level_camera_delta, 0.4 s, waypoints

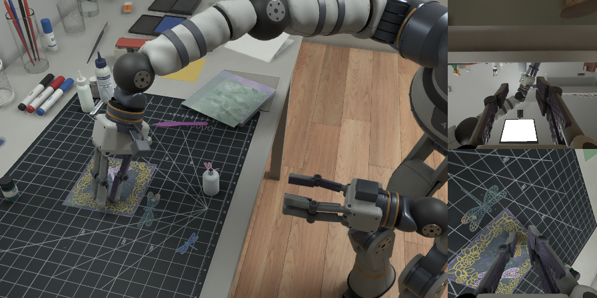R -216 617 562, -28 89 -35, -75 -43 -50, 21. L 128 608 553, -97 0 25, -25 0 -97, 52. Camera 648, 0 67 74, 100 0 0

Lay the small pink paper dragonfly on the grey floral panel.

R505487504500499500507 L500500500
